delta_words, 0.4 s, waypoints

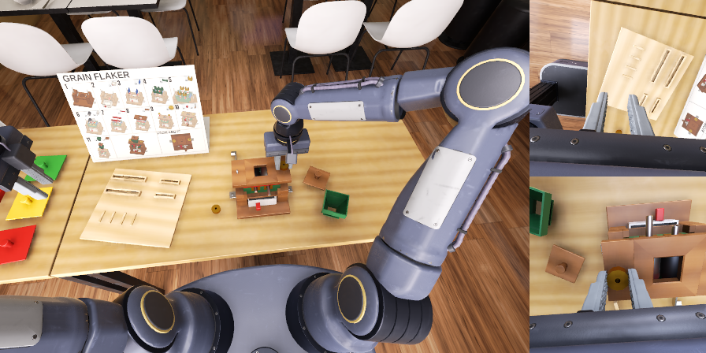R 56 579 410, 0 100 0, -99 0 -12, 26. L -458 436 252, 1 100 0, -16 0 99, 26. Base. Camera 733, 0 84 54, 100 0 0

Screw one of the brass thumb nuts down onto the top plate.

R left 1 down 1 cw 52 close 26 L right 0
